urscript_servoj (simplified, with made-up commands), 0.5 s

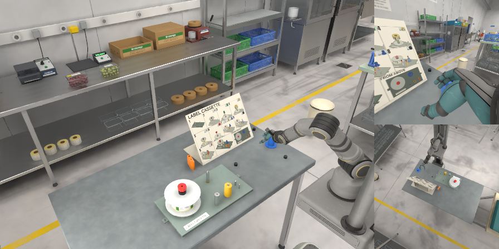R joints -64 38 -60 128 23 -12 80, 539 5 108, 63 27 -73, 40 -92 0, 54, tips 12 6 105, 18 73 105, 3 73 105. Torso joints 581. Base. Camera -258 1069 1062, 69 -47 -55, -59 -81 -4
servoj([-1.1151, 0.6567, -1.0405, 2.2354, 0.4038, -0.2162, 1.3966])
rq_move(83)
set_thumb([0.012, 0.006, 0.105])
set_index([0.018, 0.073, 0.105])
set_middle([0.003, 0.073, 0.105])
set_torso([0.581])
set_base([0.000, 0.000, 0.0000])

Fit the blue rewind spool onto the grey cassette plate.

servoj([-0.9252, 0.7692, -1.0537, 2.2115, 0.4274, -0.1613, 1.4930])
rq_move(79)
set_torso([0.582])
set_base([0.000, 0.000, -0.0003])
